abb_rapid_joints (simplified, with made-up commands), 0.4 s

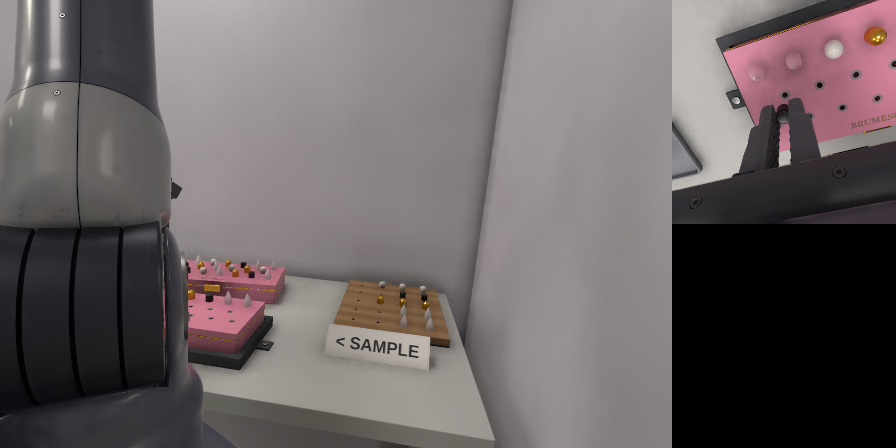R joints -58 27 100 0 53 35, 267 334 950, 0 0 -100, 40 -92 0, 11. Torso joints 507. Base. Camera -51 -260 1174, 83 52 -19, 54 -84 6
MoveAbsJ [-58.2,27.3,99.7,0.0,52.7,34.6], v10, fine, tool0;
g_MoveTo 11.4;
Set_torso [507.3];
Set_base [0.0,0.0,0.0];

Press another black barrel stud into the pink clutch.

MoveAbsJ [-57.8,28.7,99.8,0.0,51.2,34.3], v20, fine, tool0;
g_MoveTo 0.4;
Set_base [0.2,0.0,0.0];
